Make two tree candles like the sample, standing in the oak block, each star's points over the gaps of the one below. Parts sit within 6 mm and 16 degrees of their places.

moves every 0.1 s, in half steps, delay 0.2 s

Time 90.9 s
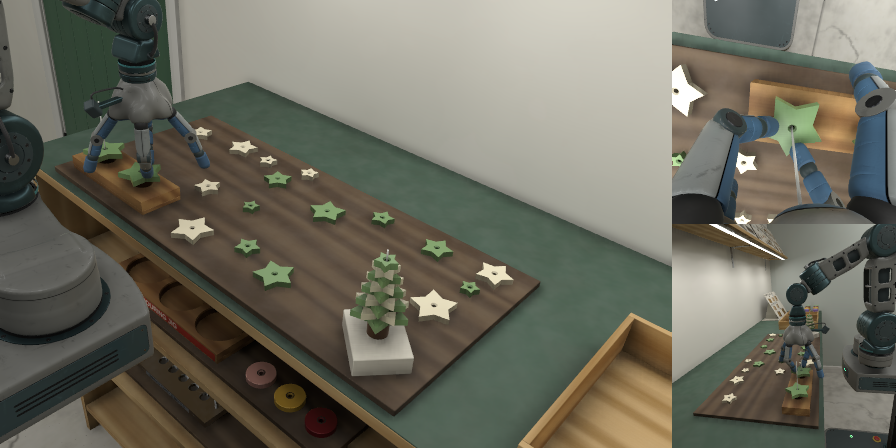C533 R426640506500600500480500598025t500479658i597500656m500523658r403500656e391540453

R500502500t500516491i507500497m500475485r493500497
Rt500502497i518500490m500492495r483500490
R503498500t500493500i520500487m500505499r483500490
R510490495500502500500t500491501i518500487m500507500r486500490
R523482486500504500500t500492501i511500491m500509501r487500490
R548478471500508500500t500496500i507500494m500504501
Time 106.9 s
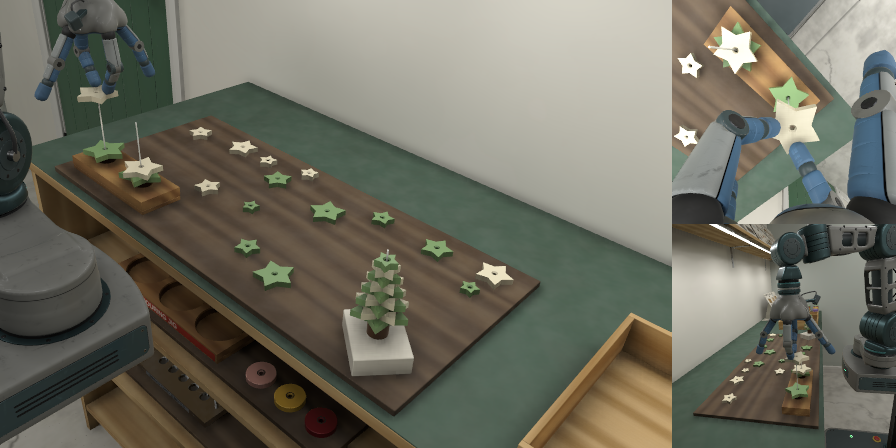C533 R403612528500600500426500568021t500481658i609500650m500522658r403500656e387541458

R501520499
R501524499
R501530499
R500546500
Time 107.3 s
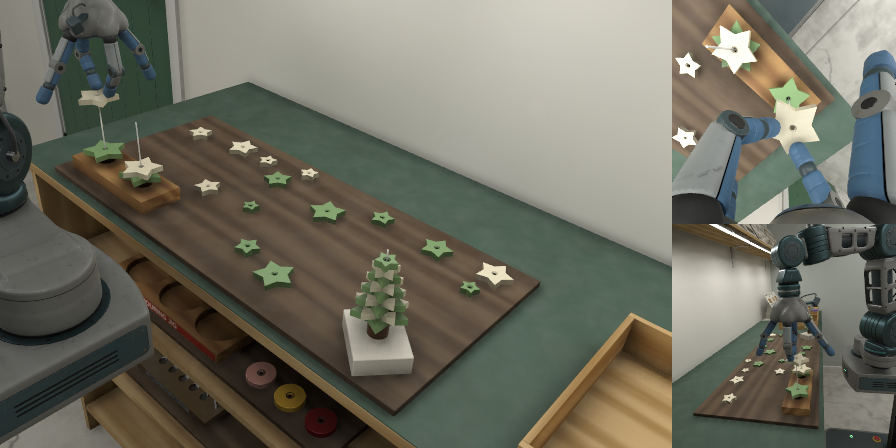C533 R403615528500600500427500568021t500481658i609500650m500522658r403500656e387541458

R500562500
R500572500
R501574499e495508520
R501558499
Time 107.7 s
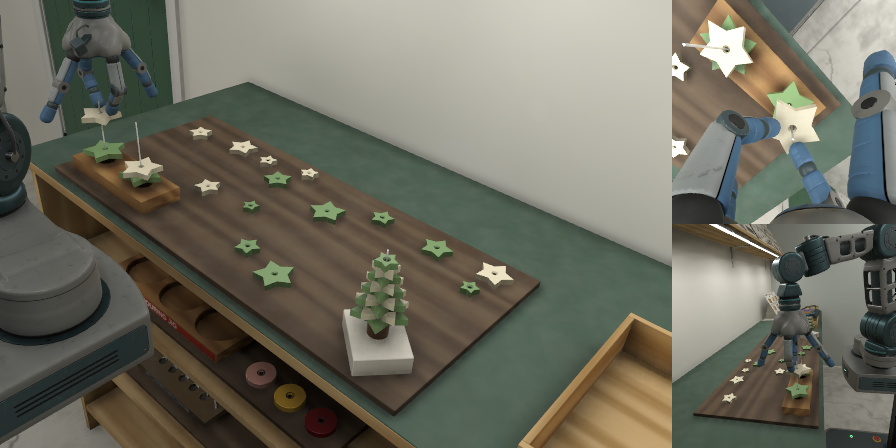C533 R403626528500600500426500568021t500481658i609500650m500522658r403500656e388541461

R499538499
R500518500
R500506500
hold
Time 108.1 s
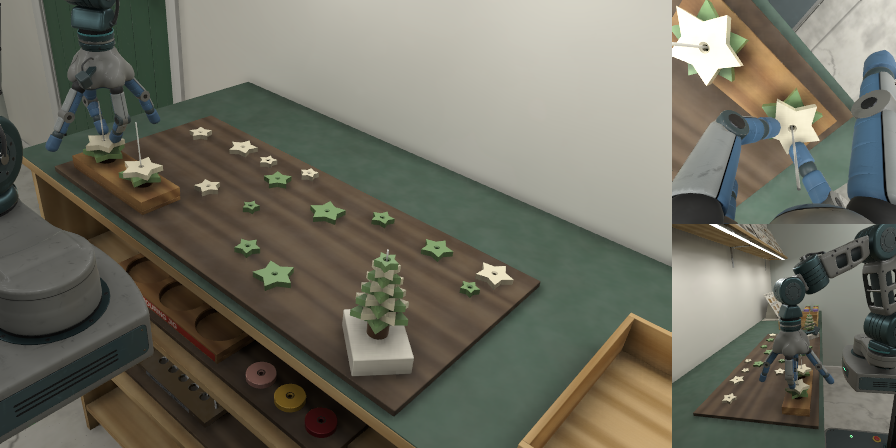C533 R403637528500600500427500568021t500481658i609500650m500522658r403500656e388543464

hold
R500502500t500523486
Rt500516490i504500497m500474484r493500496
Rt500502496i510500493m500491494r485500491
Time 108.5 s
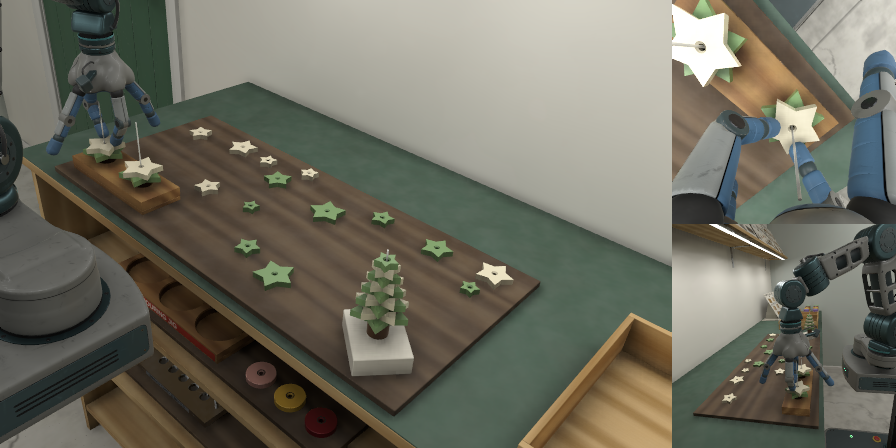C533 R403637528500600500427500568021t500481658i609500650m500522658r403500656e387543464

R500498500t500492500m500504499r476500484
R500482500t500491501m500506500r482500487
R500460500t500491501i505500495m500509501r487500490
R500432500t500497501i505500495m500505501
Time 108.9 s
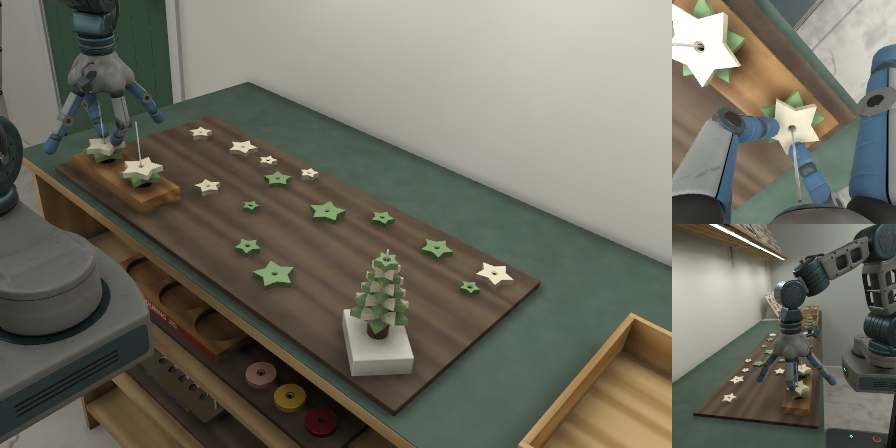C533 R403637528500600500426500568025t500477656i617500644m500522656r385500645e387542463

R506414500i505500495r497500498
R531424493500502500500t500501500r499500499
R556448486m500499500
R581484479
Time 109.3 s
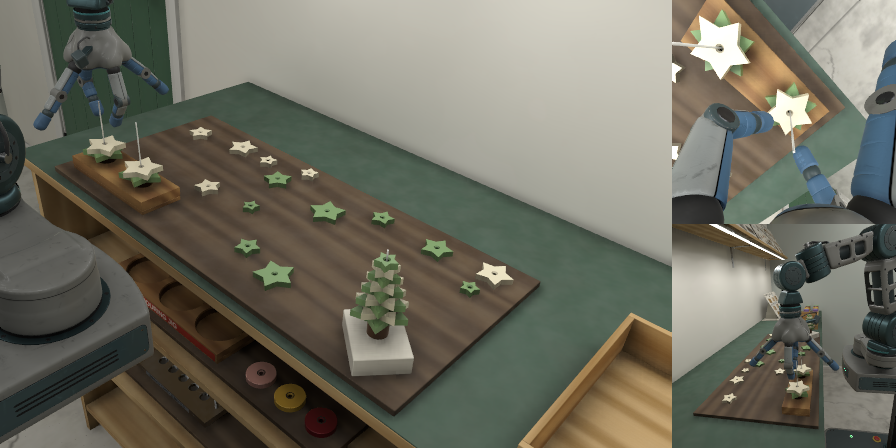C533 R405620527500600501427500568037t500472658i623500639m500528658r376500638e387541458

R594514474
R601528472
R602530471499502499500
R601530472
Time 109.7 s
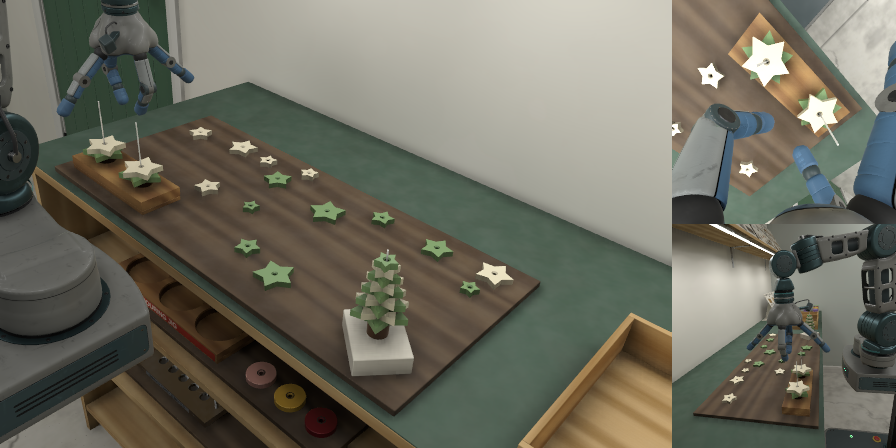C533 R424621522500600500427499568036t500472657i624500638m500528658r376500638e393540459

R601528472500502500500
R599528471500502500500
R601530472
R601530472e549512526
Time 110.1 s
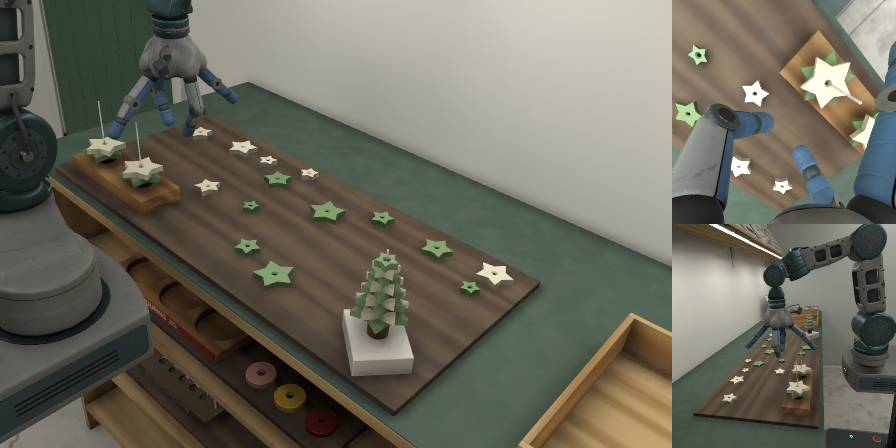C533 R443626517499600500428499569036t500472657i624500638m500527657r376500638e402541463

R601530472500502497500
R598528473
R601528472501502499500
R601530472500502500500
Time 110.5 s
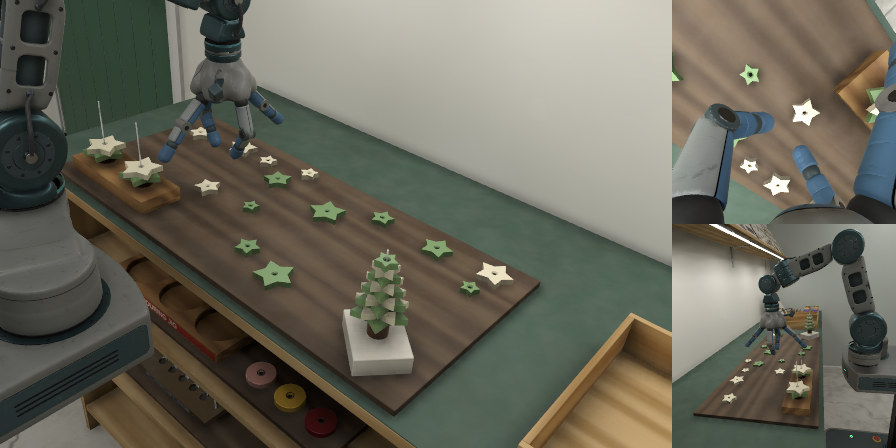C533 R467634510500600500428500570036t500472657i624500638m500527657r376500638e415543469

R601528472
R599528474
R598530473501502499500
R595530473
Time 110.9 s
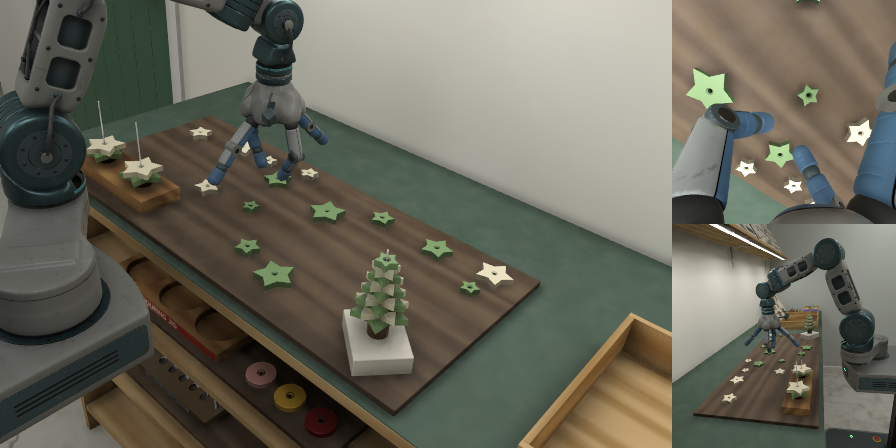C533 R489640504499600500429500570036t500472657i624500638m500527657r376500638e431547472

R589528476500502497500
R563532484
R533532490
R511520497
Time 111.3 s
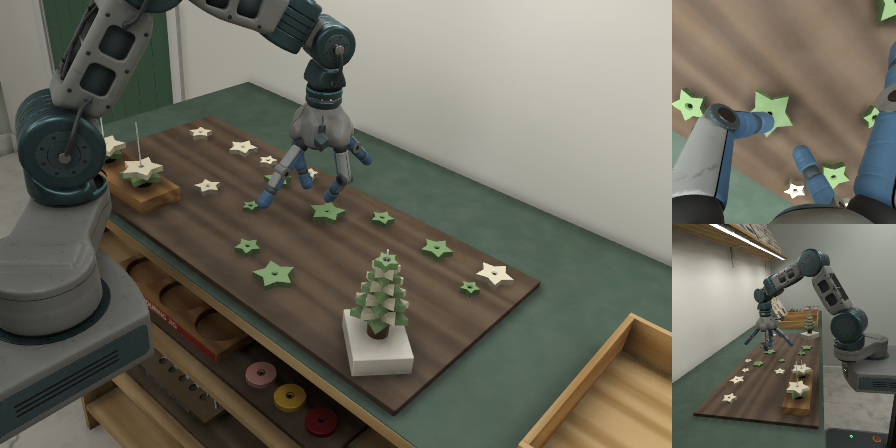C533 R506646500500600500430500571036t500472657i624500638m500527657r376500638e447552474

hold
hold
hold
R499504499t500506500m500494500
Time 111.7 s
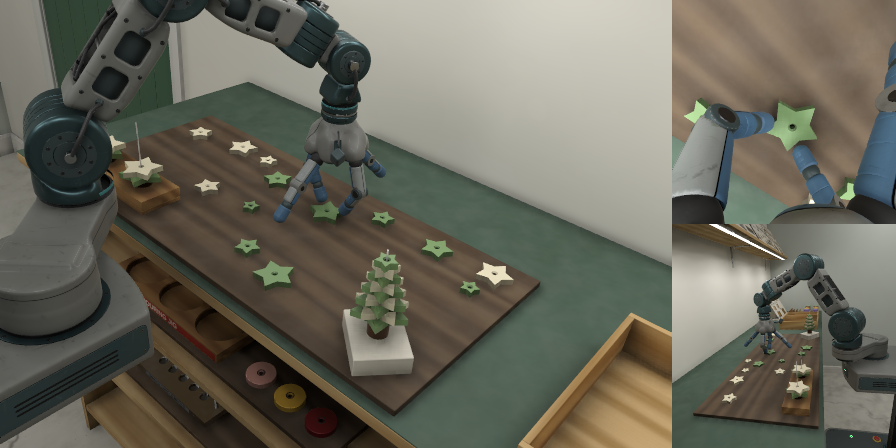C533 R509649499500600500430500571036t500472657i624500638m500527657r376500638e449553474

R500506500t500512500m500488500
R500504500t500512500m500488500
Rt500503499i500500501m500495498
Rt500511494i498500502m500483491r503500502
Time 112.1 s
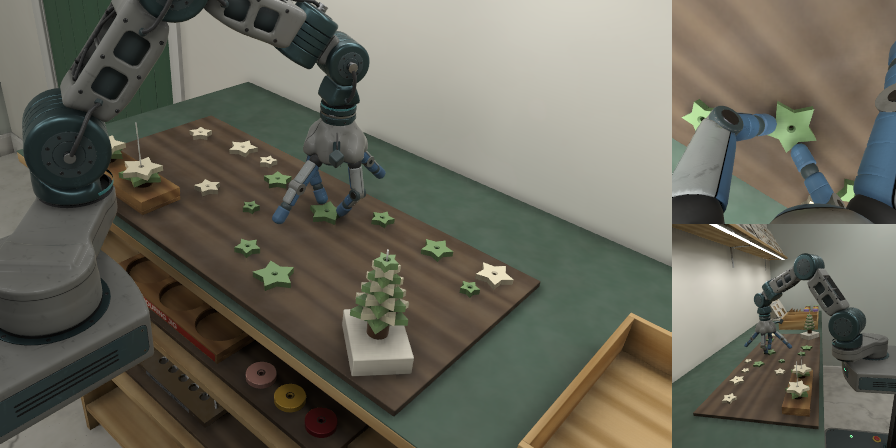C533 R509650499500600500430500571019t500481658i624500638m500519658r376500638e449553474

Rt500519489i494500505m500471482r506500505
Rt500523487i493500506m500466478r507500506
Ri493500505r507500505
Ri493500505r507500505
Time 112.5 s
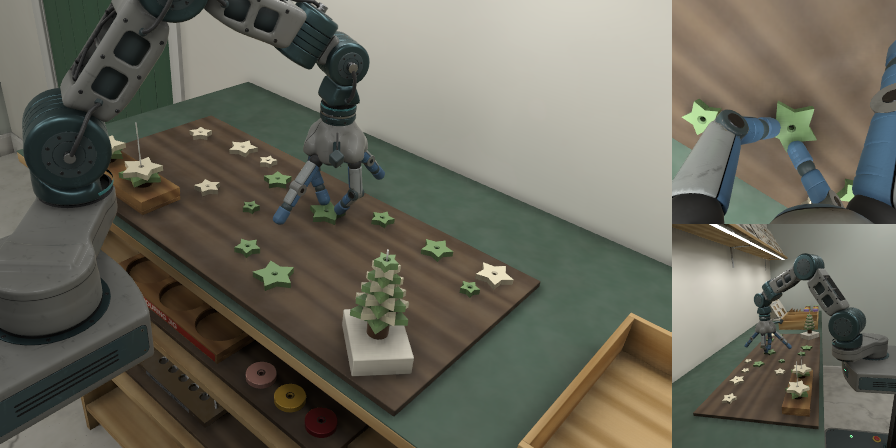C533 R509650499500600500430500571019t500481657i619500642m500519657r381500642e449553474

R500500500i493500505r507500505
R494486500500502500500i493500505r507500505
R486470501500504500500i493500505r507500505
R459456503500508500500i493500504r507500504
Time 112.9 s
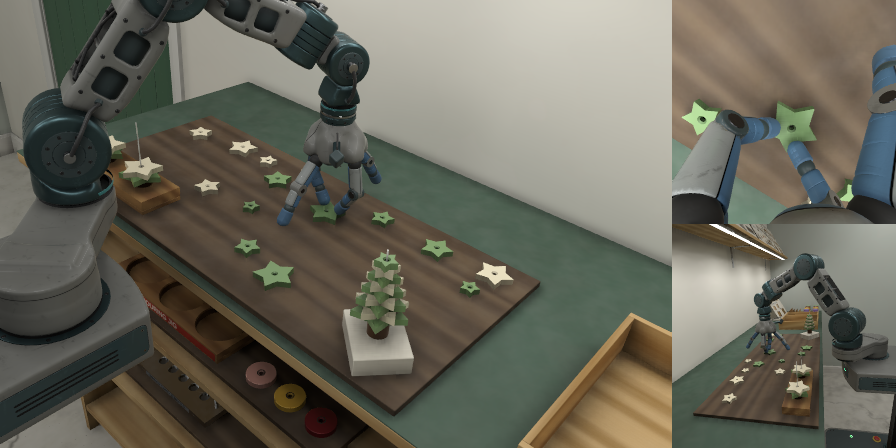C533 R508649499500600500430500572018t500482657i611500648m500519658r389500648e448552474

R432450506500514500500i493500504r507500504
R417446508500516500500i492500504r507500504
R413442507499518501500r507500504
R413442507499518501500i494500503
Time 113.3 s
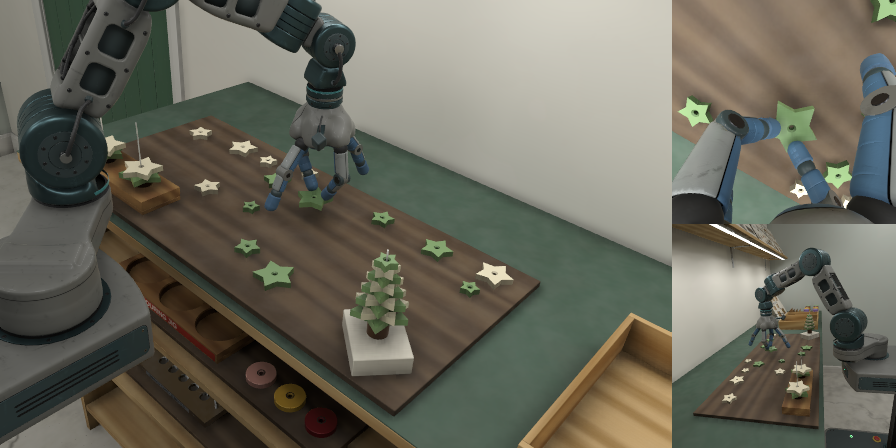C533 R496639500501600500437500577018t500482657i603500653m500519658r397500653e435546471

R413442507499518501500
R413442507500518503500
R413442507500520503500
R410442507499520501500
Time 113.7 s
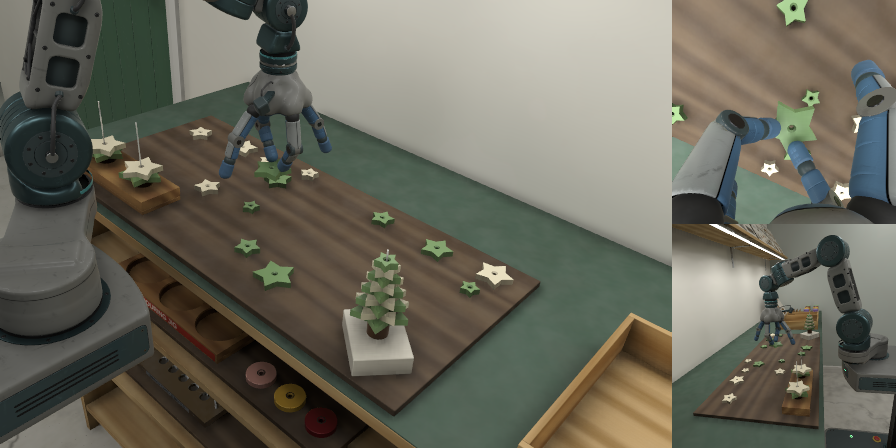C533 R477626502501600500448500585018t500482657i598500656m500519658r402500656e417542466

R408442509499520501500
R407450507499520501500
R404458508500520503500
R400468509500520503500
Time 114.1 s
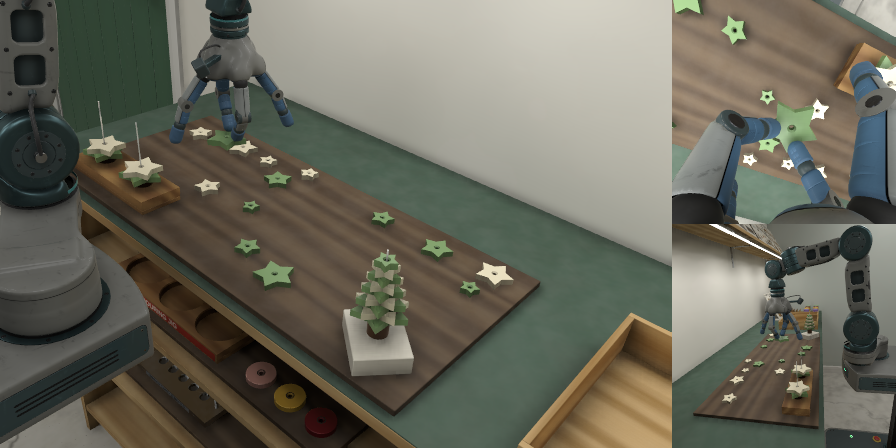C533 R460615503501600500460500592018t500482657i597500656m500519658r402500656e401540458

R399476511499516501500
R399486511499516501500
R406496509500516503500e457500470
R434510505500512503500
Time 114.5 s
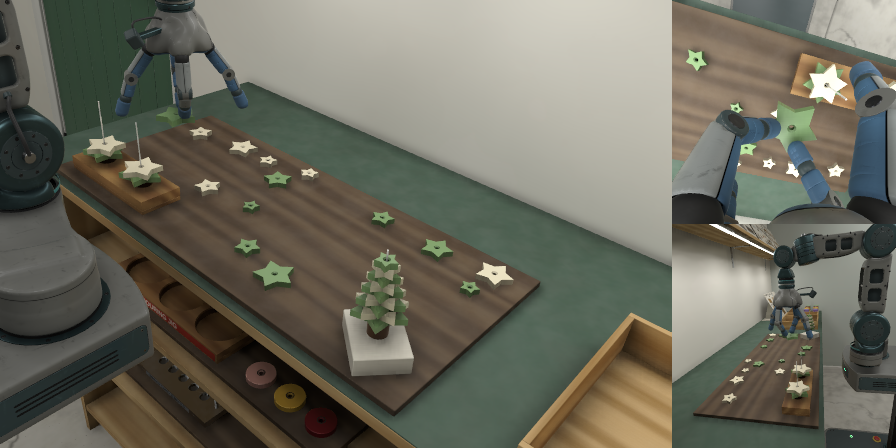C533 R438609505501600500473500596018t500482657i597500656m500519658r402500656e390540449

R463520502
R489516503
R499506501500500500500
hold
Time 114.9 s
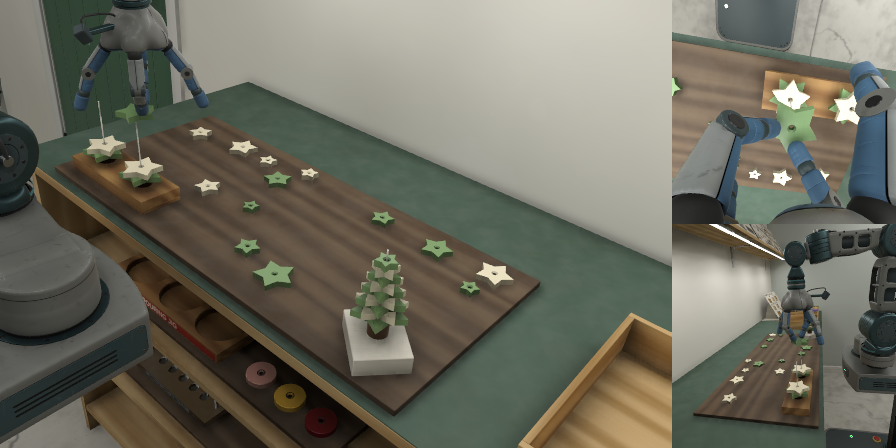C533 R426612506500600500480500598018t500482657i597500656m500519658r402500656e385540447

R500498500
R500500500
R500510500
R500522500500498500500
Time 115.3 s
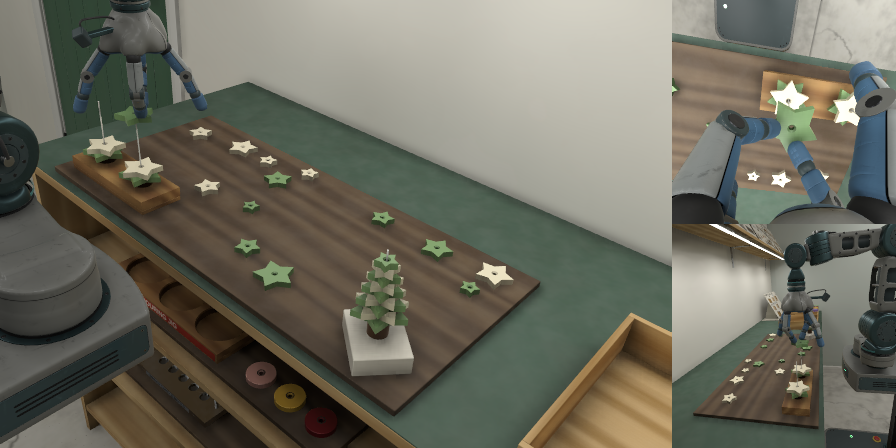C533 R426612506500600500480500598018t500482657i597500656m500519658r402500656e385540447

R500534500
R501546499
R501566499
R500580500
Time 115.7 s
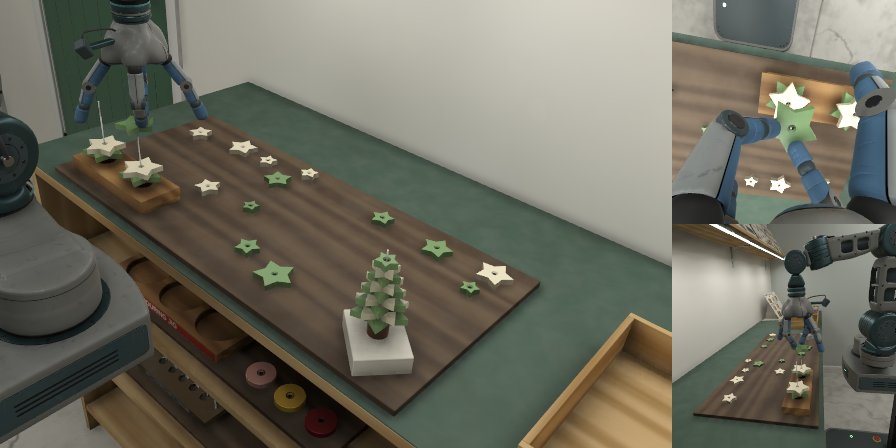C533 R426619506500600500479500598018t500482657i597500656m500519658r402500656e386540448

R500570500
R500550500
R500526500
hold
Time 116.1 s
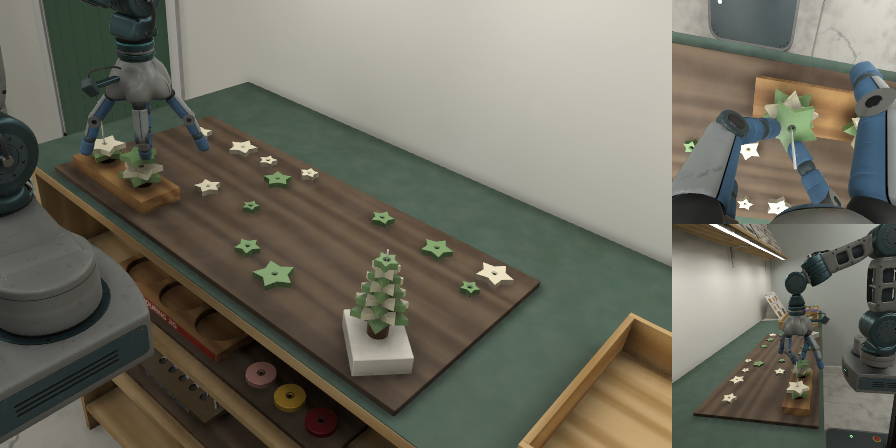C533 R426633506500600500479500598018t500482657i597500656m500519658r402500656e389540451

hold
hold
R500500500t500522487m500466478
R500502500t500515491i507500497m500475485r493500496
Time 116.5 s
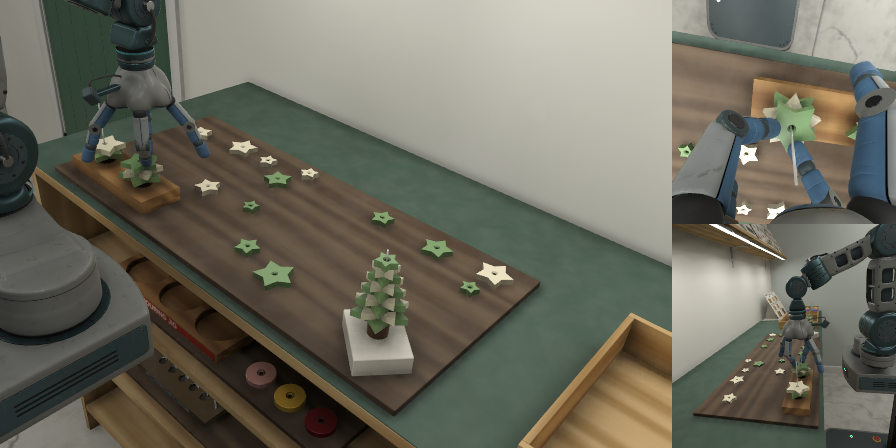C533 R426635506500600500479500598018t500482657i597500656m500519658r402500656e389540452

Rt500501497i515500492m500493495r482500489
R501498499t500492500i520500488m500506499r481500488
R511490491500502500500t500490501m500509500r483500488
R523480480t500491502i512500491m500511502r488500490
R545476460500506500500t500496501i508500493m500506501
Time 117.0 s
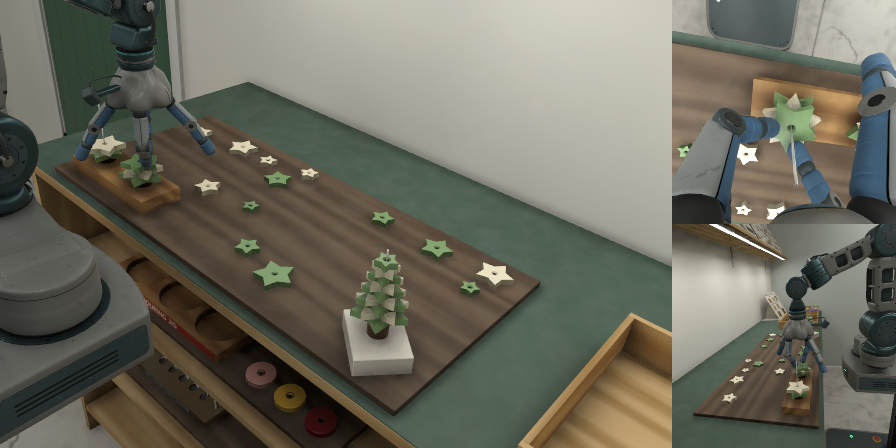C533 R427634505500600500480500598028t500475657i615500646m500523657r384500645e389540451

R565478440500508500500t500499500m500502500
R577490430499508501500t500501500i504500497
R581500428499508501500
R581512428499510499500
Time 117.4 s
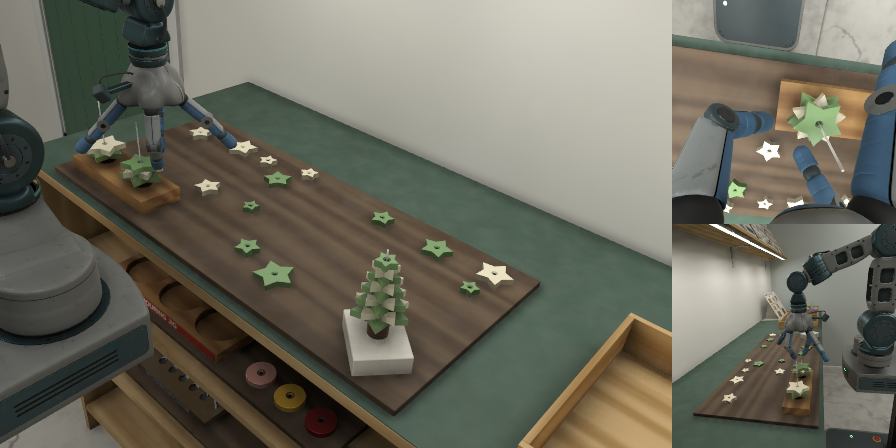C533 R439630494500600501484499599037t500472657i623500639m500528657r376500638e388540449

R583520427499510499500
R581526428499510499500
R581528428499510499500
R581528428499510499500
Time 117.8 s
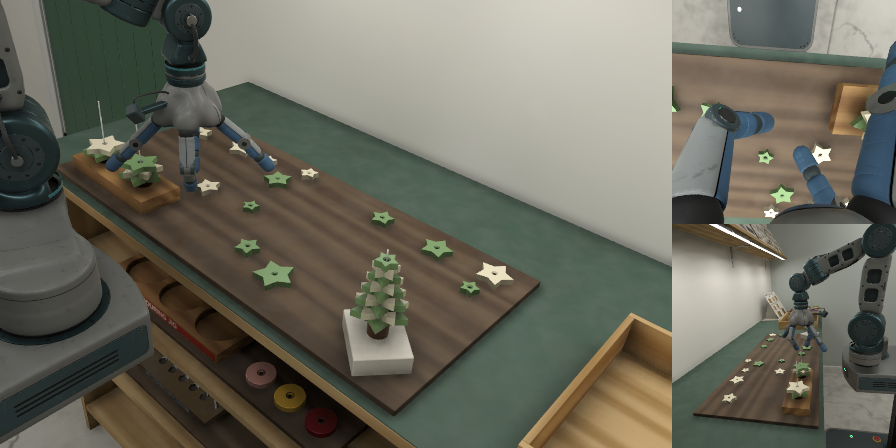C533 R454633480499600500490500600037t500472658i624500638m500528657r376500638e395540454

R581530428499510499500
R581530428499510499500
R580528430499510499500e582510499
R579528431499510499500
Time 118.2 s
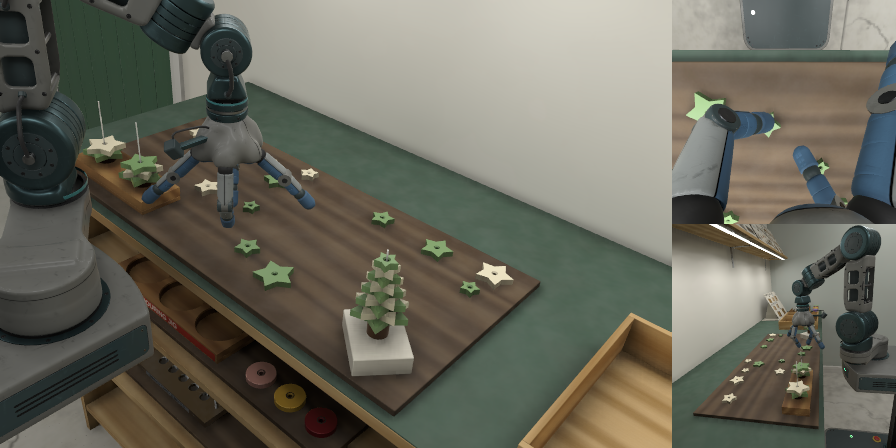C533 R474640463499600500498500600037t500472658i624500638m500528657r376500638e411540458

R569530436499510499500
R552532455500508497500
R527532476
R510520492
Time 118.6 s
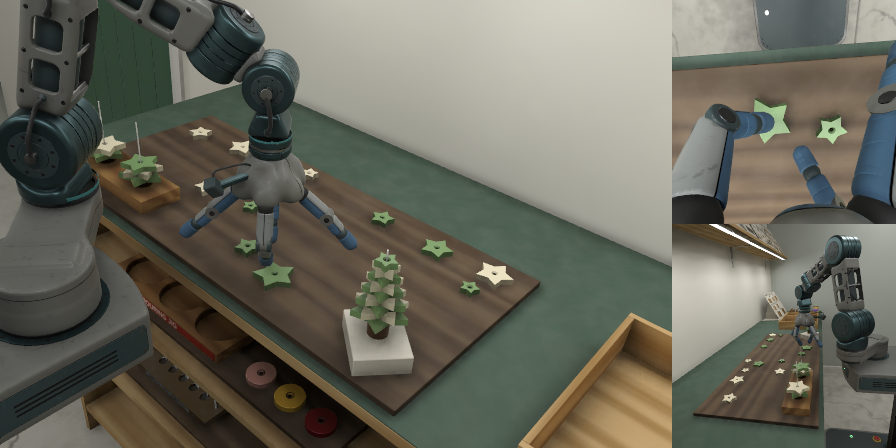C533 R488647450499600500505500600037t500472658i624500638m500528657r376500638e428542456

R503508500
hold
hold
R500504500t500506500m500494500
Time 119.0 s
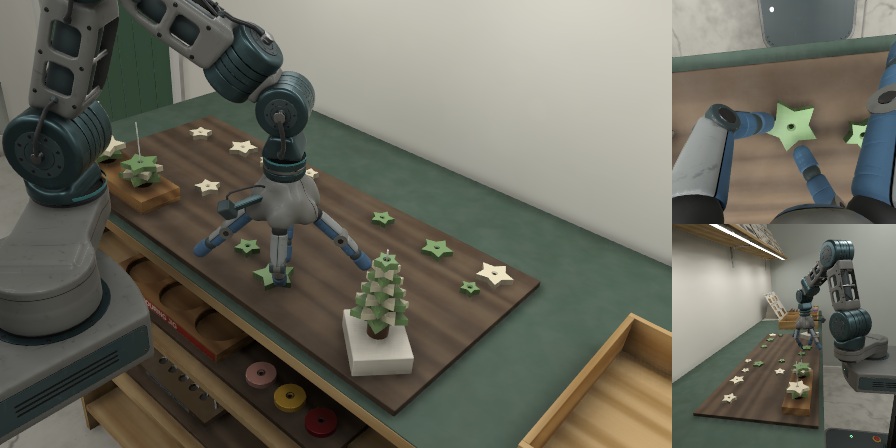C533 R490649449500600500505500600037t500472658i624500638m500528657r376500638e431543456

R500506500t500512500m500488500
R500504500t500512500m500488500
Rt500506500m500490500
Rt500501499m500498499
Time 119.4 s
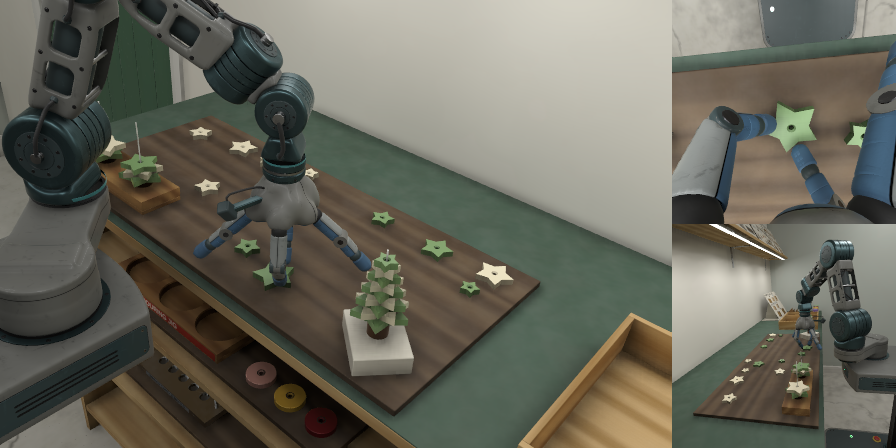C533 R490650449500600500505500600019t500482658i624500638m500520658r376500638e431543456

Rt500509494i498500501m500486492r502500502
Rt500518490i495500504m500475484r505500504
Rt500523486i493500506m500467478r507500506
Ri493500505r507500505
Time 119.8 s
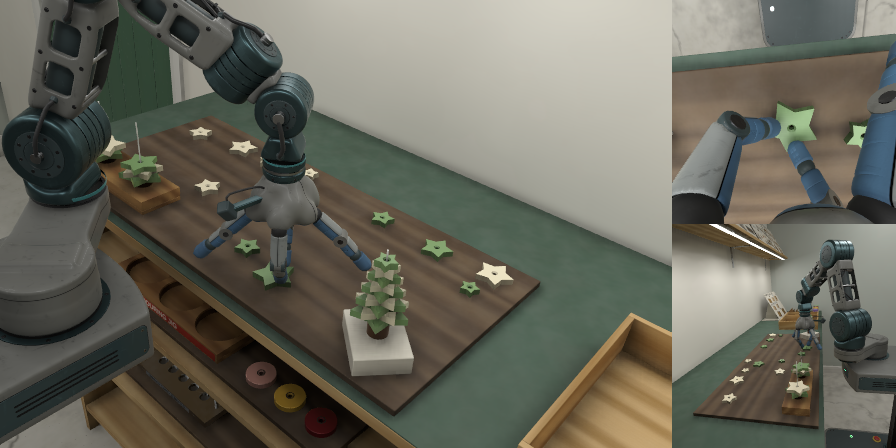C533 R490650449500600500505500600018t500482658i623500639m500520658r377500639e431543456

R500500500i493500505r507500505
R494486503i493500505r507500505
R485470513i493500505m500466477r507500505
R463458534500496500500i493500505r507500504
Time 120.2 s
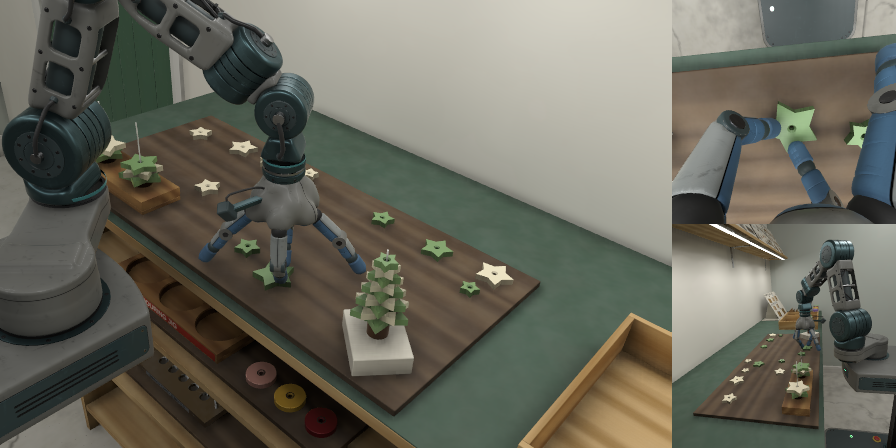C533 R490650449500600500505500600018t500482657i614500646m500520658r385500645e430543456

R442454552499494501500i493500504r507500504
R429450563499494501500i493500504r506500504
R427448566500494500500i492500504
R427448566501494501500i493500504r504500503
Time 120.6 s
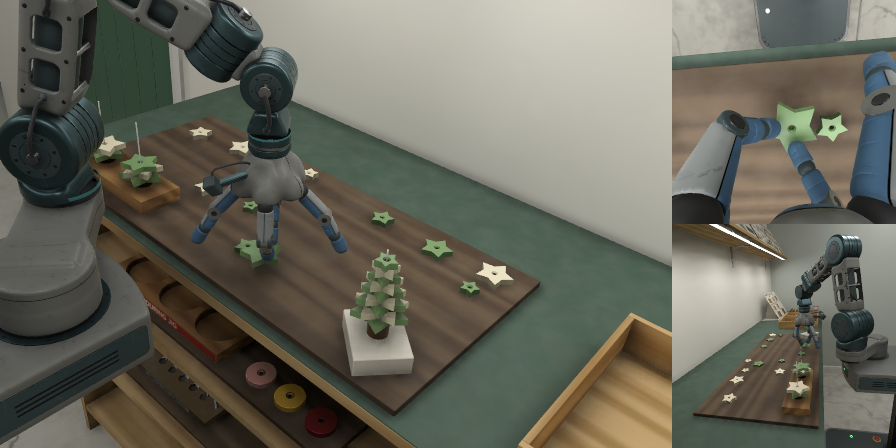C533 R480641457500600500502500600018t500482657i606500651m500520658r394500650e414540458

R427448566501494501500i494500503r506500503
R427450566500492503500r506500503
R425448567500492503500
R427448569501494501500
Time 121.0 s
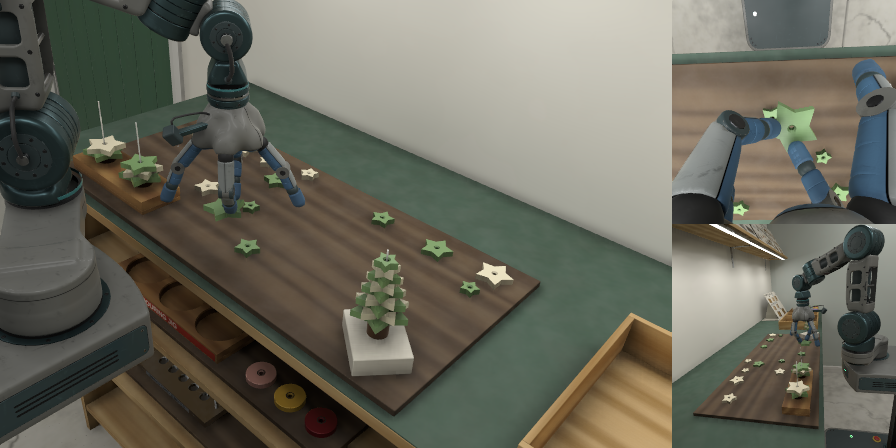C533 R463628473501600500497500600018t500482657i598500655m500520658r400500654e396540455

R425448567501494501500
R425448567500492503500
R427448569500492503500
R427450569501492501500
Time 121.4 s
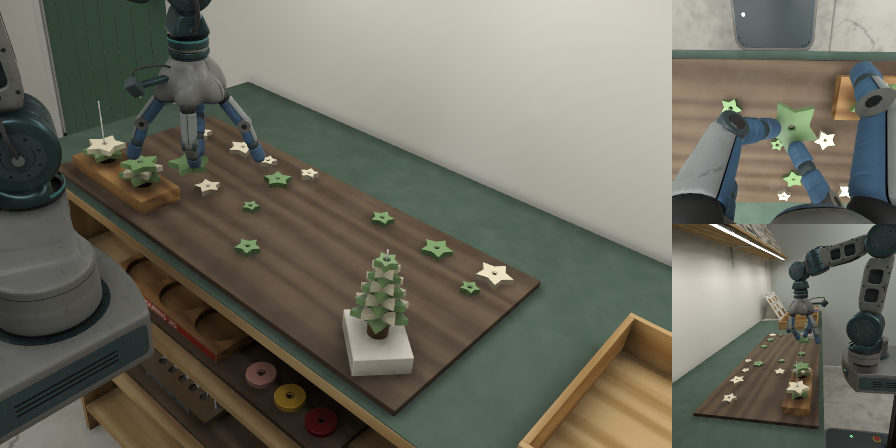C533 R448618486501600500493500600018t500482657i597500656m500520658r402500655e387540449

R425454567501492501500
R423462570501492501500
R422472575501494501500
R420490576501494501500e504496522
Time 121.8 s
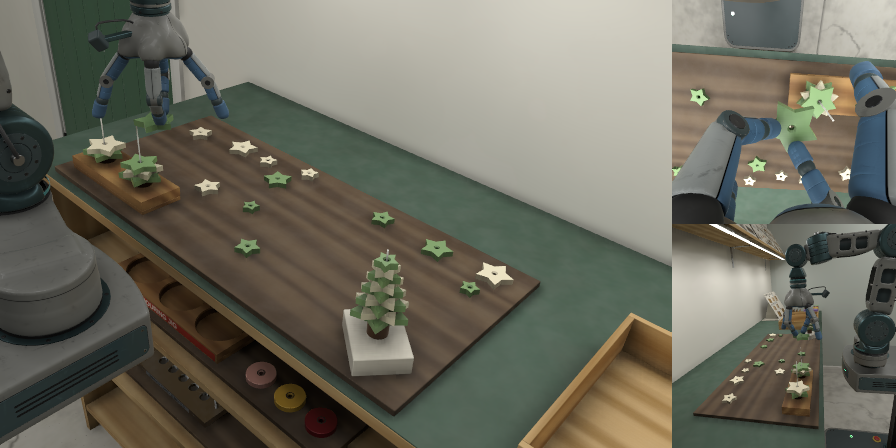C533 R430607502501600500487501599018t500482657i597500656m500520658r402500655e386540445

R419506575501494501500
R421522572501494501500
R430528569501494501500
R445526555501494501500
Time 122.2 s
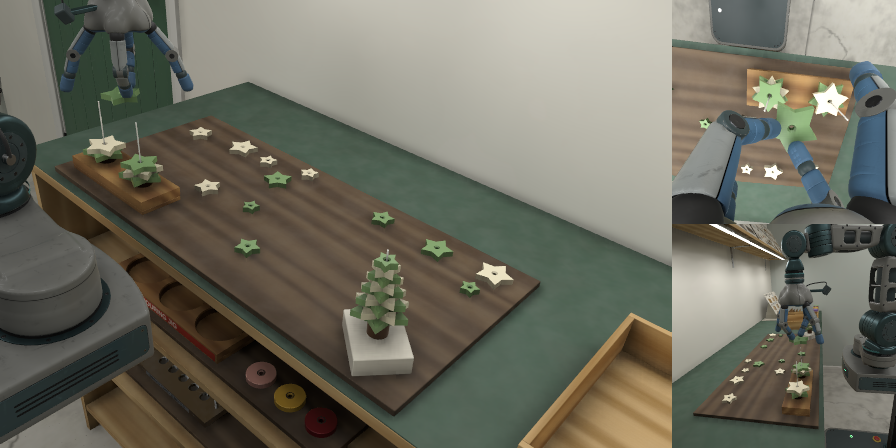C533 R415607516501600499483501599018t500482657i597500656m500520658r402500655e386540451

R461520537
R480512519
hold
hold
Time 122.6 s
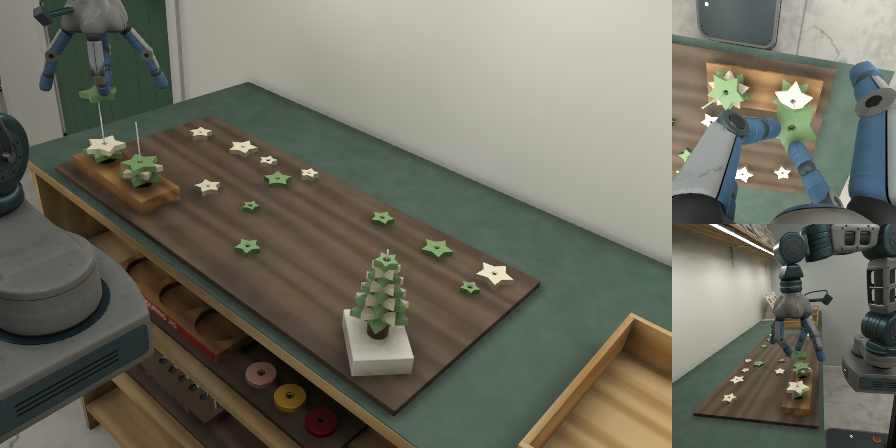C533 R404612526501600499480501598018t500482657i597500656m500520658r402500655e386540457

hold
hold
hold
R503500500
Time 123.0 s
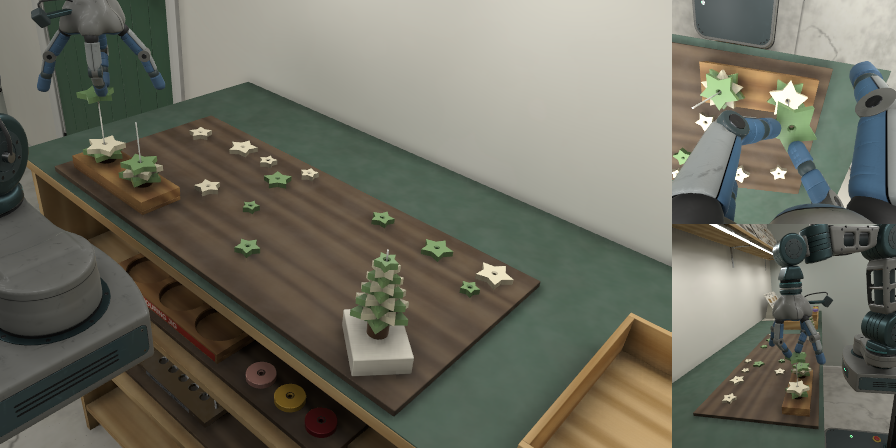C533 R404612526500600500480500598018t500482657i597500656m500520658r402500655e386540456

hold
hold
hold
R500510500
R500524500
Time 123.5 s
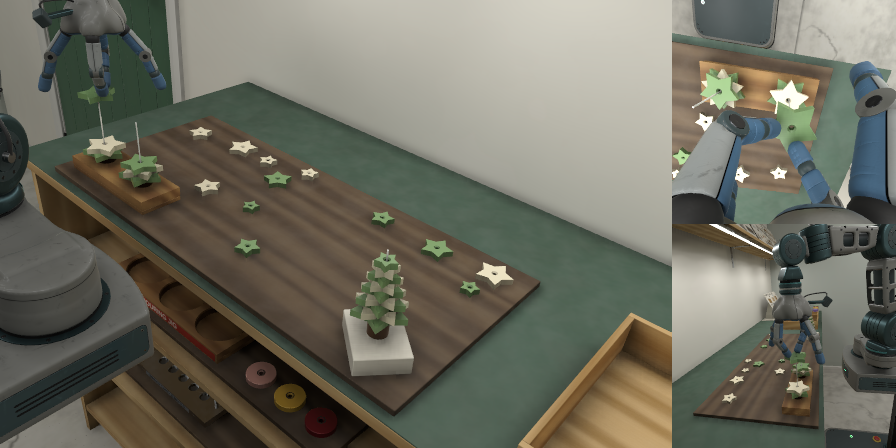C533 R404612526500600500480500598018t500482657i597500656m500520658r402500655e387540456

R500536500
R500544500
R501564499
R501580499
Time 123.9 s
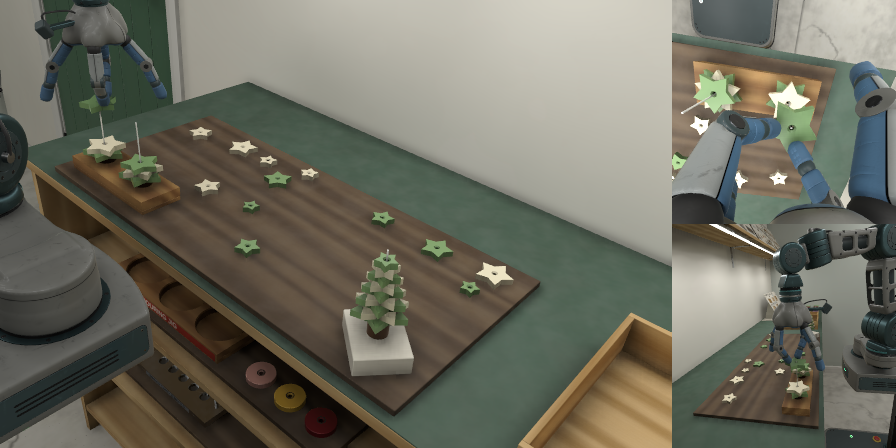C533 R404619526500600500480500598018t500482657i597500656m500520658r402500655e387541458

R500572500
R499550499
R499526499
hold
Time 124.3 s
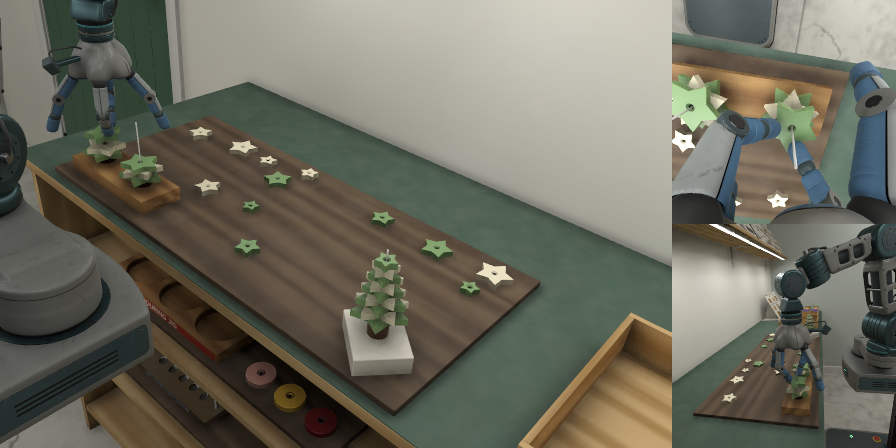C533 R404634526500600500480500598018t500482657i597500656m500520658r402500655e388542461

hold
hold
hold
hold
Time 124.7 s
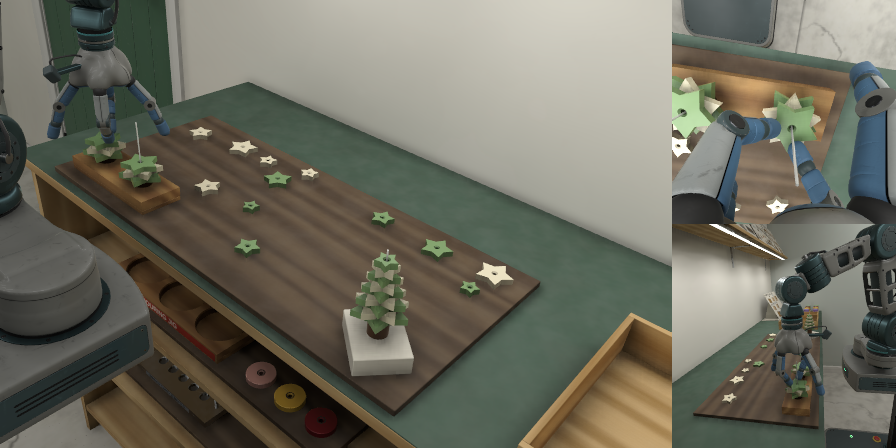C533 R404635526500600500480500598018t500482657i597500656m500520658r402500655e388542462

Rt500520488i503500499m500469480r498500499
R500502500t500509494i512500494m500483490r488500494
Rt500497499i517500490m500500498r478500486
R503498500t500492501i518500488m500506500r483500489
R509484502t500491501i514500490m500508500r486500490
R519470509500498500500t500494501i511500491m500507501r491500493
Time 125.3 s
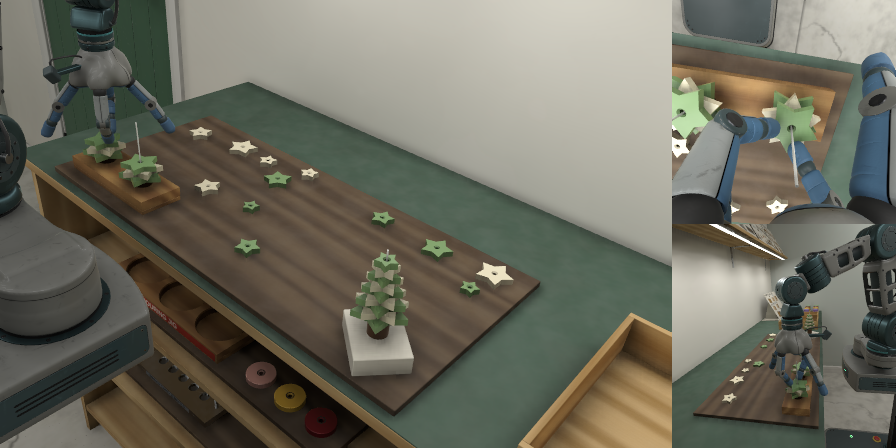C533 R404634526500600500480500598026t500477657i615500645m500522657r383500644e388542462

R539454519500492500500t500498500i507500494m500503500
R560442530500488500500e522504523
R574438537499484501500t500501500e531508534
R580442540499484501500
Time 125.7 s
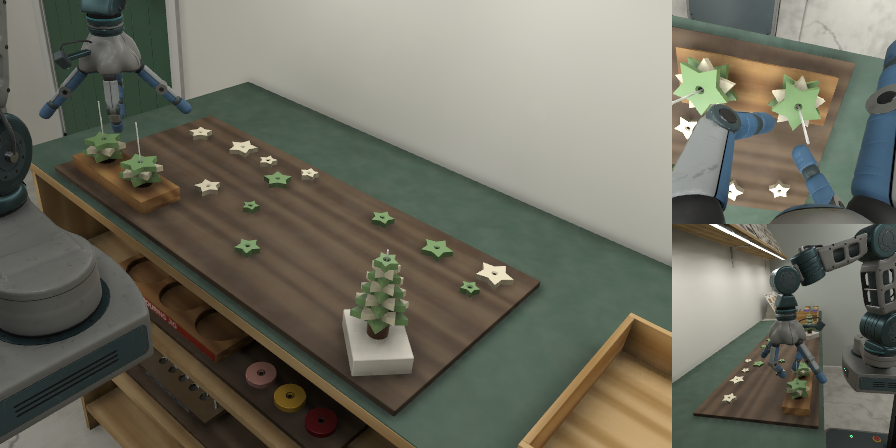C533 R414624531500600500474500597034t500473657i624500639m500526657r376500639e391542463

R587462544500486500500
R590484547500486500500
R589516545500486500500
R586544543500486500500
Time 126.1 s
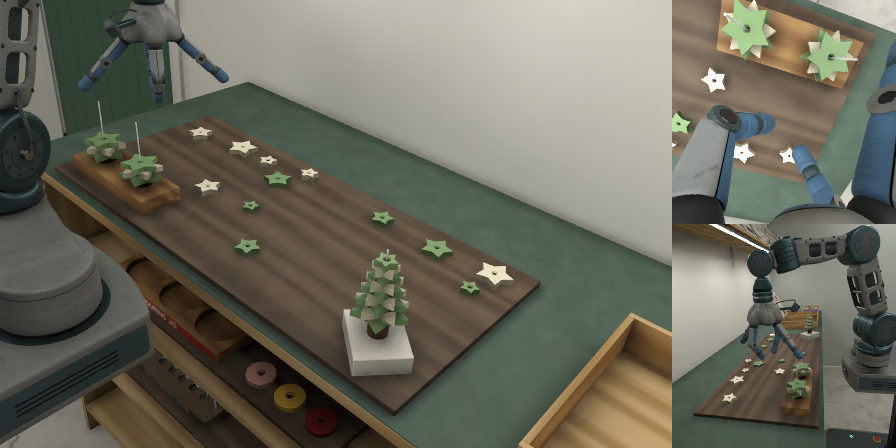C533 R432617541500600500463500593033t500474658i624500638m500526657r376500638e401544474

R580562540501484499500
R576568539501484499500
R573572536501486499500
R571572538503486500500
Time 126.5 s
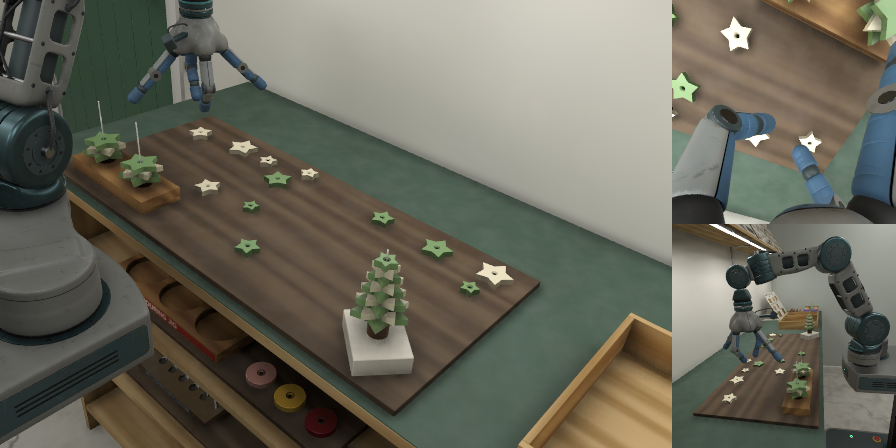C533 R449630549500600499453501588033t500474658i624500638m500526657r376500638e414550486

R568572535503486500500e552544547
R562568532501486499500
R542558522501490499500
R522546512
